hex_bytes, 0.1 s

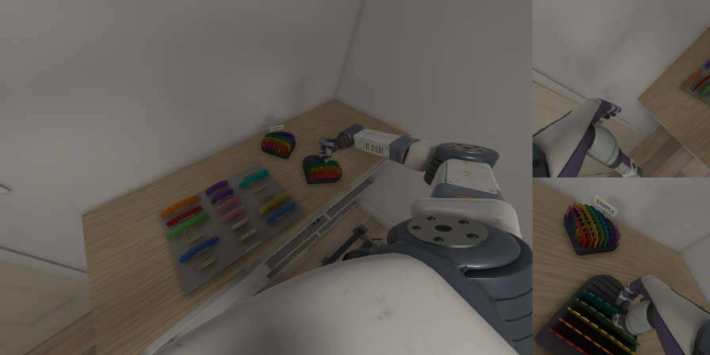R 287 619 628, -2 99 -10, -15 10 98, 15, tips 15 36 124, 21 66 125, 4 66 125, -10 41 67, -21 38 63. L -596 200 -29, 0 100 0, 44 0 -90, 96, tips 15 12 123, 21 -106 124, 4 -106 125, -13 -107 122, -28 -104 102. Base. Head -26 50. Camera 689, 0 77 64, 100 0 0

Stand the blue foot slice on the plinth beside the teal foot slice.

88E7A67BA8047FC7E5DA8800800800800800800800800800800800800800800800800800800800800800000800800800800800800800800800800800800800800800800800800800800
